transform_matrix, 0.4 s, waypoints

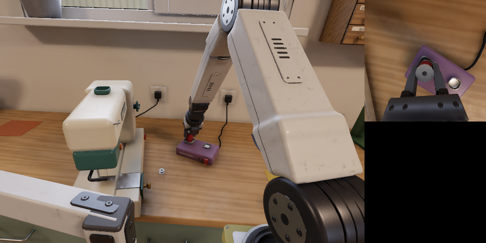R 635 147 942, 41 12 -90, 27 -96 0, 28. Camera -46 155 1348, 89 3 -46, 6 -100 3
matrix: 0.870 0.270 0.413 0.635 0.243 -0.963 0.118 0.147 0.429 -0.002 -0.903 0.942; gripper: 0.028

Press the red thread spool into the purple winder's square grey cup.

matrix: 0.872 0.270 0.407 0.635 0.246 -0.963 0.112 0.148 0.422 0.003 -0.906 0.938; gripper: 0.045
